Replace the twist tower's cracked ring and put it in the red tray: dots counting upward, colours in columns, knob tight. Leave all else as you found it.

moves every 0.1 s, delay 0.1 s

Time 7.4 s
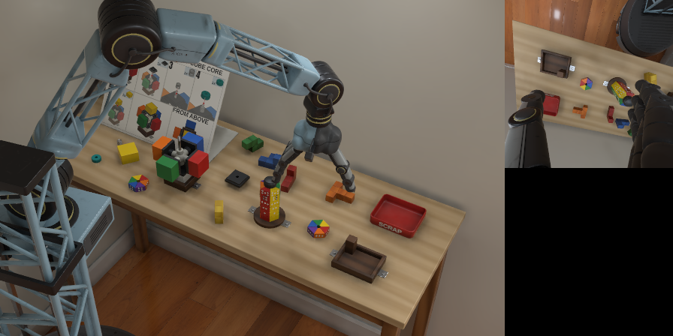C541 R536805598500600500405500532152t500408676i530590678m500590678r470590678e438683567

hold
Ri500503499r500503499
Ri500513494r500513494
Ri500520490r500520490
Ri500528483r500528483
Ri500522485r500522485
Ri500512491r500512491
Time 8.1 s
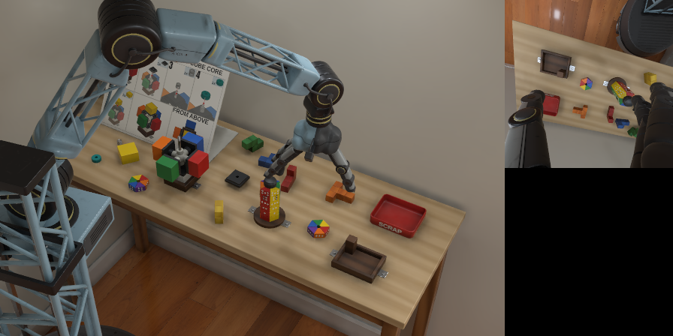C541 R536805598500600500405500532152t500407676i530619662m500590678r470619662e438683567

Ri500506495r500506495
Ri500503497r500503497
hold
R496500504500505500500t500504500m500497500
R491500509500512500500t500507500m500493500
R486500514500523500500t500510500m500490500
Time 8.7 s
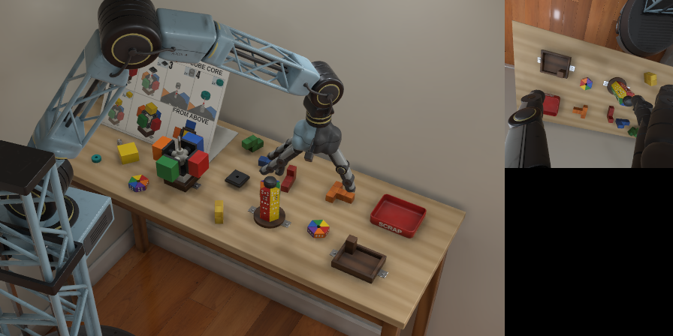C541 R535805599500600500407500536152t500410676i530621660m500588678r470621660e437682568

R486499514500534500500t500510499m500490499
R487500513500542500500t500510499m500490499
R488500512500544500500t500508500m500490500
R488500512500545500500t500507500m500490500
R487500512500545501500t500506500m500489500
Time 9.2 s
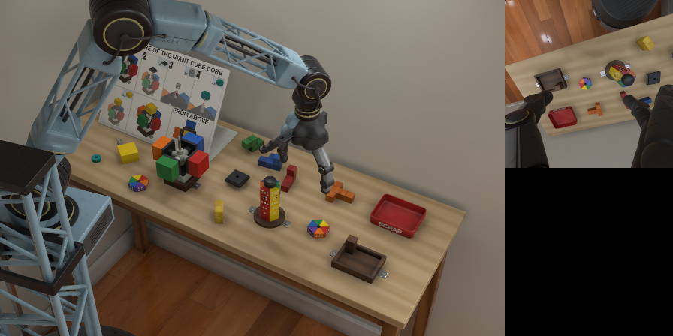C541 R529805605500600500447500585124t500424676i530621660m500572678r470621660e431679576

R488500512500545501500t500507500m500495500
R488500512500544500500t500507500m500496500
R488500512500544500500t500504500
R488500512500544500500t500503501i500502498m500487501r500502498
R488500512500545500500t500498500i500504497m500499500r500504497
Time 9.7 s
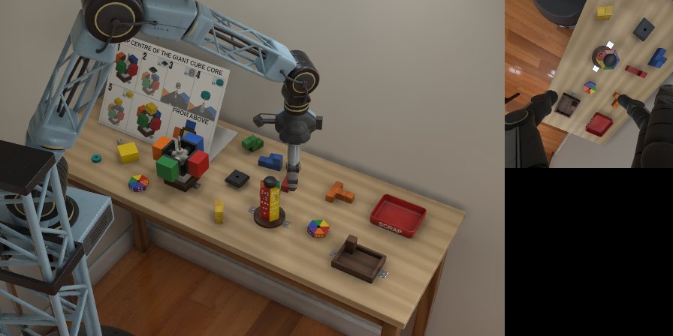C541 R523805611500600500523500597108t500432676i530621660m500563678r470621660e426677584

R488501512500545500500t500502500
R488501512500544500500t500504499
R488501512500544501500
R488501512501544501500
R488501512500544500500e492498508
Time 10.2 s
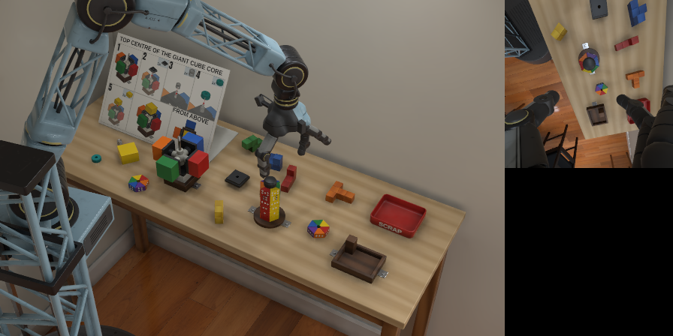C541 R517806617500600500585500553103t500435676i530624657m500562678r470624657e422675590

R489501512500543500500
R489501512500543500500
R488502512500543500500
R487503512500542500500
R486503513500535500500
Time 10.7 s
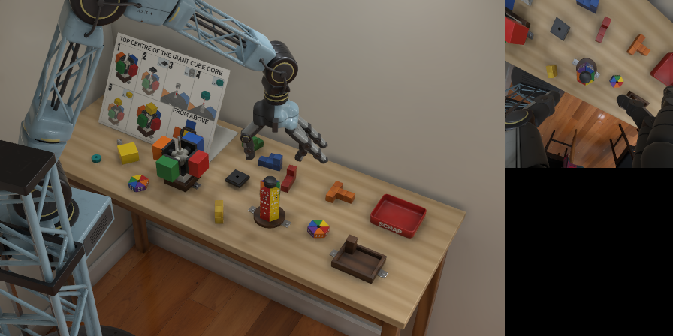C541 R511806623500600500598500480103t500436676i530625657m500562678r470625657e417674595

R486503513500526500500
R490502510500514500500
hold
hold
hold
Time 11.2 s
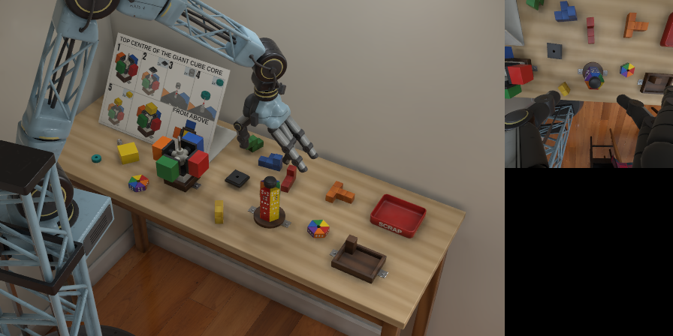C541 R506808628500600500587500450103t500436676i530625657m500562678r470625657e415674597

hold
R501505499500510500500t500503500m500497500
R503510498500521500500t500506500m500493500
R503513497500534501500t500509500m500490500
R503512497500542501500t500510500m500489500
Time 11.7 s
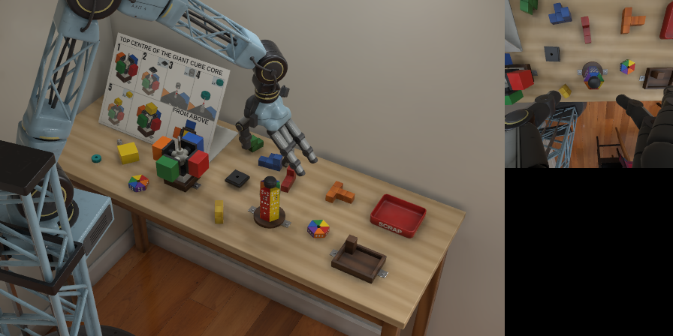C541 R507810627500600500576500435095t500439676i530625657m500558678r470625657e416675599

R503511498500547500500t500508500m500489500
R503511499500548500500t500506500m500489500
R502512498500549500500t500505500m500488500
R502512497500549500500t500507500m500489500e503505514
R501512498500550500500t500510500m500495500e503505514
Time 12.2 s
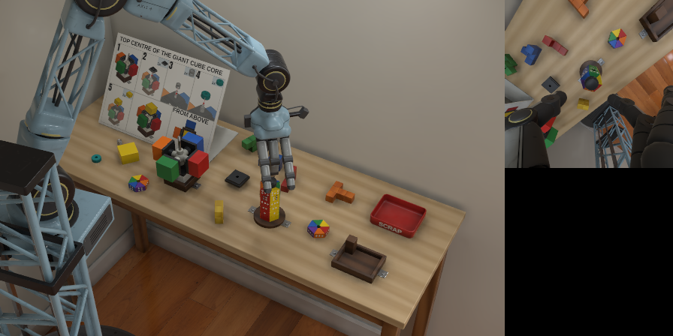C541 R508816626500600500504500400069t500449676i530625657m500541678r470625657e418678607

R501512499500550500500t500512500m500496500e503506517
R502513499499551500500t500503500i500499501m500494499r500499501e502507520
R501513500499551500500i500500499m500499500r500500499
R501513499500552500500t500502500i500500499m500499500r500500499
R500513500500550500500t500502500i500501499m500499500r500501499
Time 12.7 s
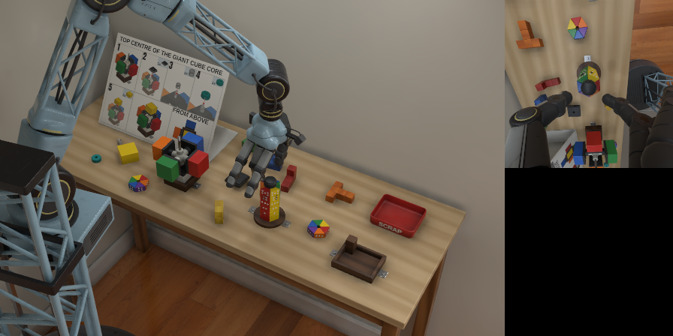C541 R509822625500600500425500434054t500457676i530624657m500535678r470624657e419681617

R500513500500545500500t500510498i500498502m500487497r500498502
R500514501500531500500t500501500i500500501m500501500r500500501
R500513500500516500500t500502500
R500509499500505500500i500501499r500501499e502506510
Re500503506
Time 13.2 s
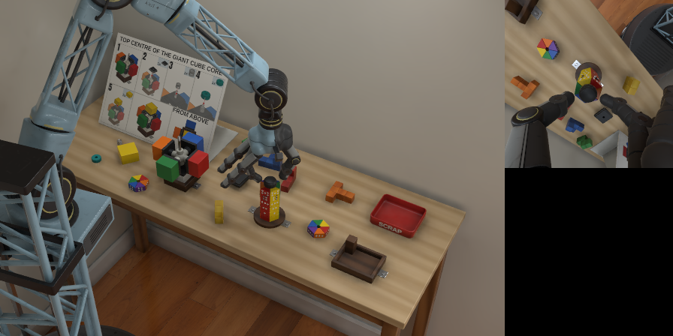C541 R509829625500600500401500485049t500462676i530625657m500534678r470625657e420686625

hold
hold
Ri500503497r500503497
R500501500t500503500i500504496m500498500r500504496
R502502498t500506500m500494500e501503505
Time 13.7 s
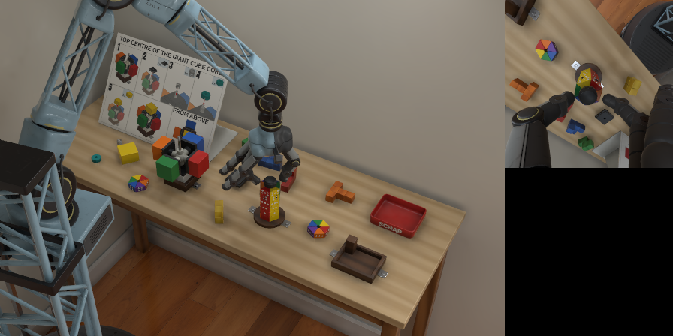C541 R509829625500600500401500485049t500462676i530620661m500535678r470620661e420686625

R503502497t500509500m500491500e501504506
Rt500511500m500489500
Rt500504499i500504497m500494499r500504496
Rt500510497i500501499m500484495r500501499
Rt500516494i500497503m500474489r500497502
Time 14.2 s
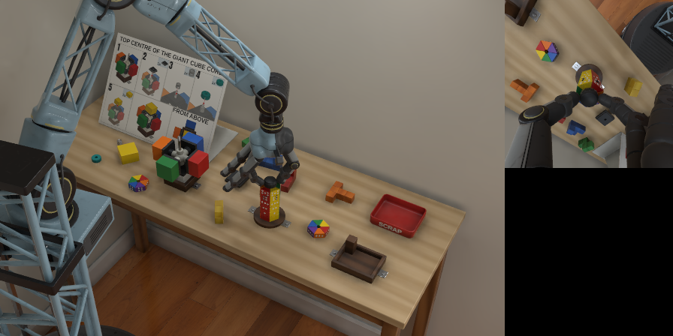C541 R510830625500600500401500485031t500472675i530622660m500526678r470619662e421687627

Rt500518494i500492506m500471488r500495504
Rt500519494i500492506m500470488r500494504
R500500500i500492506r500496503
R500500500500496500500i500492505
R500500500500488500500i500492505r500500499e500500501
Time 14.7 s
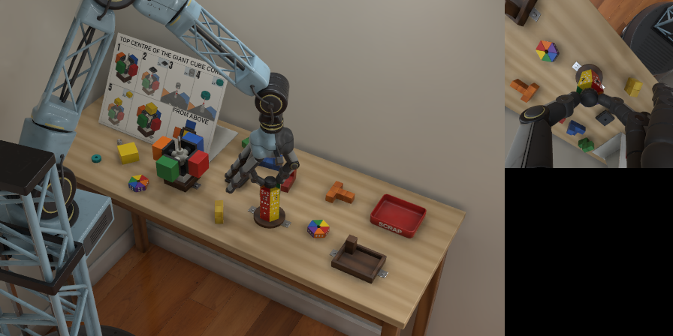C541 R510830625500600500401500483028t500474675i530611668m500525677r470608670e421687627

R500500500500476500500t500517494i500492505
R500500500499462500500i500492505m500471488
R500500500500452500500
R500500500500448500500m500472489r500504497
R500500500500447500500
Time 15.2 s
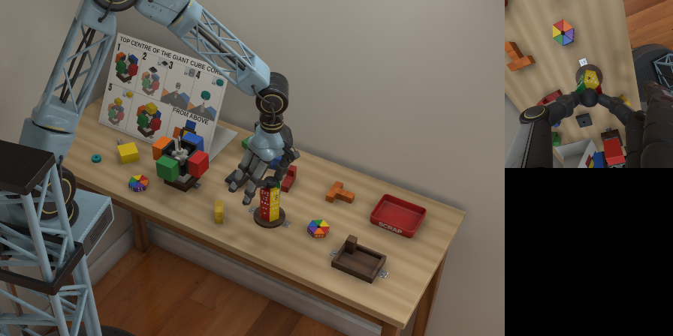C541 R510830625500600500432500427028t500474675i530600674m500525677r470602674e423685621

R499500501500448500500
R499500501500448500500
R499500500500448500500
R499500500500448500500e507496479
R499500500500449500500t500516494m500473489
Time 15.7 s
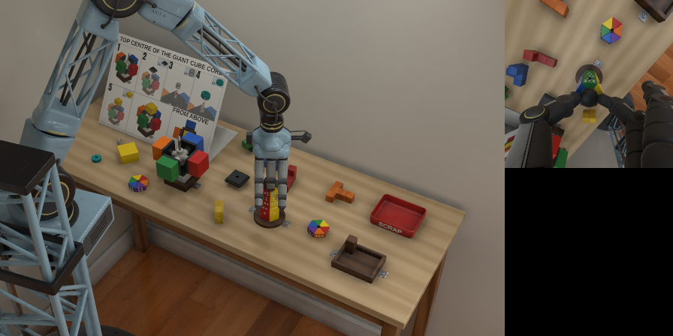C541 R510830625500600500516500401028t500474675i530600675m500525677r470601674e426682611

R499500500500449500500
R498500500500448500500m500473490
R498500500500448500500
R498500499500449500500
R498500499500449500500
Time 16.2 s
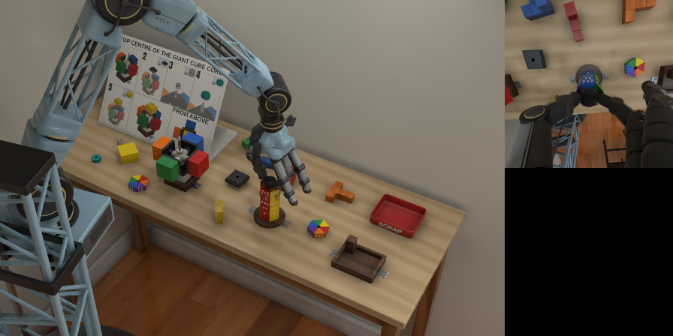C541 R509830625500600500587500451028t500474675i530600675m500525677r470601674e428681602

R498501499500448500500
R498501499500448500500e507499480
R498500499500449500500
R499500498500449500500
R499501498500448500500
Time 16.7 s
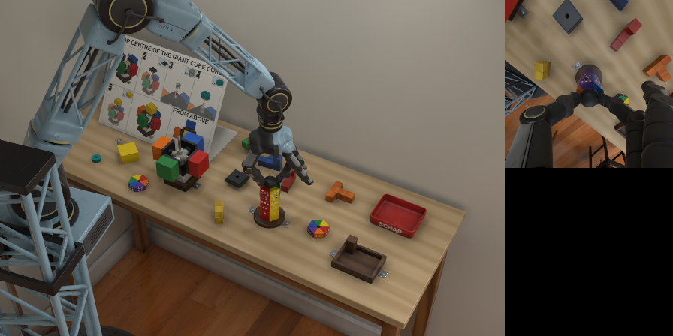C541 R509830625500600500593500538028t500474675i530600675m500526678r470601674e431681594

R499501498500448500500
R499501498500449500500
R499500498500449500500
R499500498500448500500
R500501498500448500500t500515495
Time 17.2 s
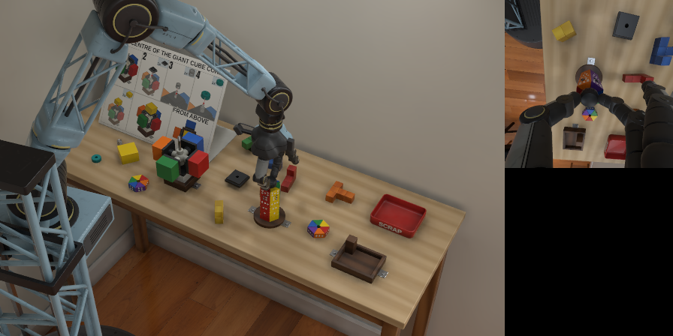C541 R509830625500600500527500596028t500474675i530600675m500526678r470601674e434681586

R500501498500449500500
R500501498500449500500e509504480
R500501498500448500500
R500501499500448500500
R500501499500449500500
